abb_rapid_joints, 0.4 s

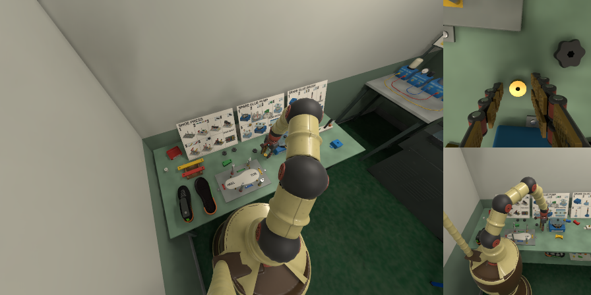R joints 26 38 37 77 -1 28 45, 567 -267 31, -1 0 -100, 94 34 -1, 42. Torso joints 385. Base. Camera 50 175 1014, 54 -10 -84, -18 -98 0
MoveAbsJ [26.4,37.9,37.5,76.7,-0.7,27.8,44.6], vmax, fine, tool0;
g_MoveTo 41.9;
Set_torso [384.6];
Set_base [0.0,0.0,0.0];

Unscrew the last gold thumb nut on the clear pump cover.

MoveAbsJ [26.9,31.1,35.7,80.1,-0.5,32.7,64.7], vmax, fine, tool0;
Set_base [0.2,0.0,0.0];
